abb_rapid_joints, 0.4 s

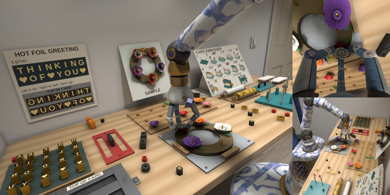R joints -38 10 -23 117 4 54 -23, 415 109 51, -1 0 -100, 81 59 -1, 36, tips 0 -26 146, 24 13 147, -22 12 147. Torso joints 427. Base. Camera 6 460 344, 83 -45 -32, -50 -86 -9
MoveAbsJ [-37.9,10.0,-22.7,116.9,4.5,54.3,-23.5], vmax, fine, tool0;
g_MoveTo 36.4;
Set_thumb [0.0,-26.2,145.9];
Set_index [23.5,13.2,146.6];
Set_middle [-22.3,12.0,146.5];
Set_torso [427.4];
Set_base [0.0,0.0,0.0];

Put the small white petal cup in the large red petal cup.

MoveAbsJ [-37.9,9.9,-22.8,117.0,4.5,54.3,-23.5], vmax, fine, tool0;
g_MoveTo 37.5;
Set_thumb [0.0,-27.3,146.0];
Set_index [24.6,14.2,146.7];
Set_middle [-23.3,12.0,146.6];
